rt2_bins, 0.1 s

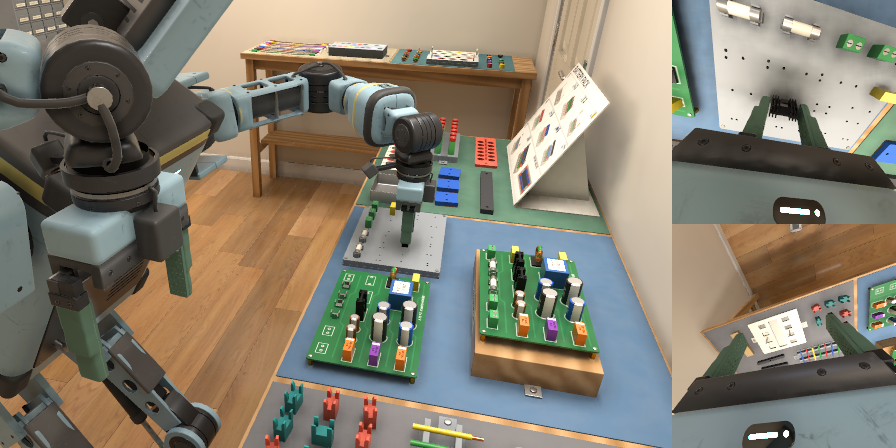R 380 -282 1118, 0 0 -100, 0 100 0, 110. L 487 373 890, -1 0 -100, -11 99 0, 39. Base. Camera 664 -590 1423, -29 83 -47, 94 33 2

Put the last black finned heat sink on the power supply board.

0 128 128 128 128 128 128 0 128 128 128 128 128 128 175 128 128 128
